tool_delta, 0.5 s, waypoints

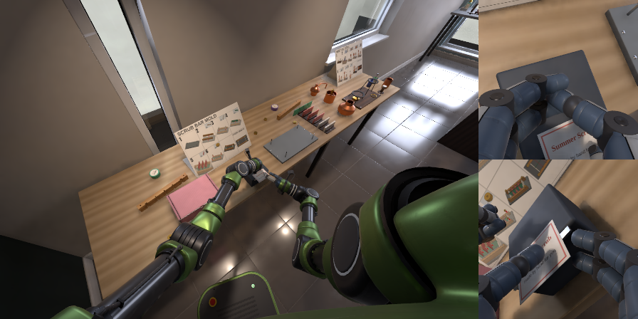R 158 835 541, -55 37 75, 73 66 20, 24, tips 0 -21 145, 12 20 147, -12 20 147. L 72 791 586, 6 77 64, 96 -22 17, 0, tips 0 -2 141, 12 0 143, -12 2 143. Base. Camera 916, 0 79 61, 100 0 0

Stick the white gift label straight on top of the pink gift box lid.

R500499499499501500490t500505500i500495500m500495500 L487496517500500500500t500485491i500513494m500513493 B500500500
